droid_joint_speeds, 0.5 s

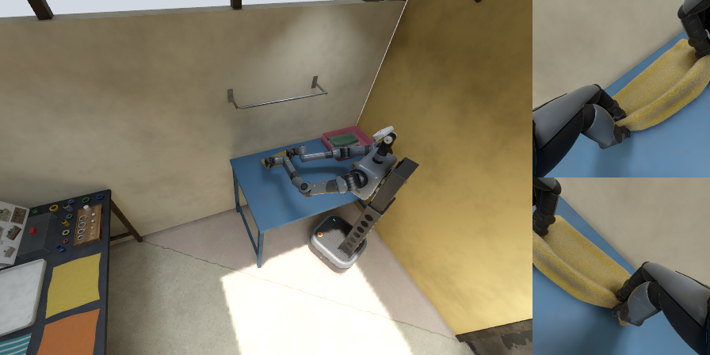R joints 56 4 -58 54 9 -68 75, 705 54 24, 10 -2 -99, 98 -18 10, 4, tips 17 32 124, 24 52 125, 6 52 125, -13 49 121. L joints 43 39 -39 68 48 -45 11, 749 244 23, 11 -4 -99, -95 28 -12, 4, tips 16 -34 123, 24 -54 125, 6 -55 124, -13 -48 121. Torso joints 628. Base. Camera -191 1284 1469, 45 -48 -75, -69 -72 5

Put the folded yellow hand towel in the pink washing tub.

[0.02, 0.08, -0.02, 0.16, 0.01, -0.09, 0.02, 1.00, 0.000, 0.002, -0.002, 0.000, -0.004, -0.002, 0.000, -0.003, 0.001, 0.000, 0.000, 0.000, 0.00, 0.05, 0.04, 0.10, 0.00, -0.05, 0.03, 1.00, 0.000, 0.000, 0.000, 0.000, 0.003, 0.000, 0.000, 0.003, 0.000, 0.000, 0.000, 0.000, -0.001, 0.000, 0.000, 0.000]
